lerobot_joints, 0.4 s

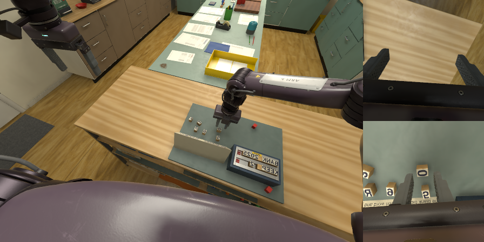R joints 94 22 -118 82 -65 7 -22, 525 -118 71, 0 0 -100, -14 -99 0, 33. L joints -9 140 13 101 -77 47 116, 432 398 397, 0 0 -100, 0 100 0, 110. Torso joints 822. Base. Camera 125 14 661, 55 10 -83, 19 -98 0
{"right_j1.pos": 94.2, "right_j2.pos": 22.0, "right_j3.pos": -117.6, "right_j4.pos": 81.9, "right_j5.pos": -64.6, "right_j6.pos": 7.2, "right_j7.pos": -21.5, "right_grip.pos": 30, "left_j1.pos": -9.1, "left_j2.pos": 139.6, "left_j3.pos": 12.5, "left_j4.pos": 100.7, "left_j5.pos": -76.6, "left_j6.pos": 47.4, "left_j7.pos": 116.5, "left_grip.pos": 100, "t1.pos": 822.2, "forward.pos": 0.0, "left.pos": 0.0, "turn_left.pos": 0.0}

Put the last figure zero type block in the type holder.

{"right_j1.pos": 91.5, "right_j2.pos": 20.8, "right_j3.pos": -118.4, "right_j4.pos": 79.4, "right_j5.pos": -62.7, "right_j6.pos": 6.1, "right_j7.pos": -21.9, "right_grip.pos": 30, "left_j1.pos": -9.2, "left_j2.pos": 139.6, "left_j3.pos": 12.5, "left_j4.pos": 100.6, "left_j5.pos": -76.5, "left_j6.pos": 47.4, "left_j7.pos": 116.5, "left_grip.pos": 100, "t1.pos": 822.2, "forward.pos": 0.1, "left.pos": -0.1, "turn_left.pos": 0.0}
